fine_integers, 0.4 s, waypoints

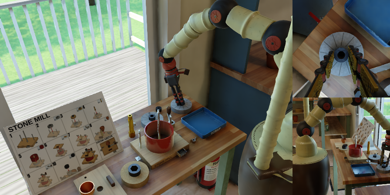R 612 247 58, -12 -26 -96, -90 43 0, 34. Camera -508 666 892, 81 -16 -56, -23 -97 -5
61211,24749,5810,15376,-24415,2319,3429

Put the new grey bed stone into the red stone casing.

58745,26741,15072,15165,-24564,2267,2157
